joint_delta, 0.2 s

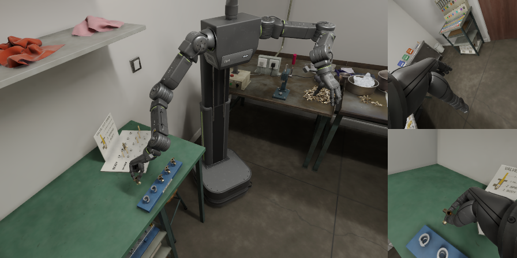R joints 2 49 3 69 1 -77 134, 382 -690 128, 37 -35 -86, -66 -75 2, 4, tips 12 27 105, 13 50 106, 6 37 56, -9 35 50, -18 34 45. L joints 80 61 -87 118 50 -69 65, 524 220 316, 0 0 -100, -100 0 0, 81, tips 13 10 103, 18 -89 104, 3 -90 105, -11 -90 102, -24 -88 86. Torso joints 930. Base. Camera 1047 -675 880, -71 30 -64, 44 90 -6

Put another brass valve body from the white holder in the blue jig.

R651452421361444552483496t500507498i501494498r500500500l501499501 L500501500500500500500500 B500500500
